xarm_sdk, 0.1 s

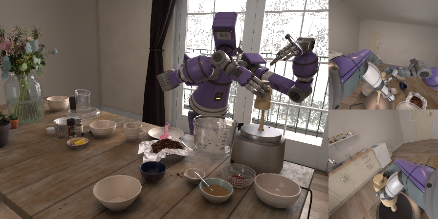R 648 -56 344, 22 79 -57, 96 -27 1, 40, tips 15 18 124, 21 72 125, 4 74 125, -13 70 121. L 538 50 455, 3 -80 -59, -87 27 -41, 96, tips 15 12 123, 21 -106 124, 4 -106 125, -13 -107 122. Camera 1590 -619 539, -95 16 -28, 16 99 3
right.set_servo_cartesian([648.0, -56.1, 344.4, 179.5, -55.0, 75.0])
right.set_gripper_position(351)
right.move_thumb(15.5, 18.0, 124.4)
right.move_index(21.4, 71.7, 125.3)
right.move_middle(3.6, 73.7, 125.4)
right.move_ring(-12.9, 70.2, 121.1)
left.set_servo_cartesian([538.1, 50.1, 454.8, -145.5, -43.9, -132.9])
left.set_gripper_position(850)
left.move_thumb(15.0, 12.0, 123.1)
left.move_index(21.1, -105.6, 124.2)
left.move_middle(3.9, -106.2, 125.3)
left.move_ring(-12.6, -106.9, 121.5)

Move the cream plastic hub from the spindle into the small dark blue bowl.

right.set_servo_cartesian([653.8, -95.1, 367.3, 179.5, -55.0, 71.1])
right.set_gripper_position(220)
right.move_thumb(16.5, 44.1, 118.3)
right.move_index(20.8, 56.5, 121.5)
right.move_middle(3.9, 64.7, 123.1)
right.move_ring(-12.7, 67.5, 120.4)
left.set_servo_cartesian([538.2, 50.3, 454.0, -145.5, -43.8, -132.9])
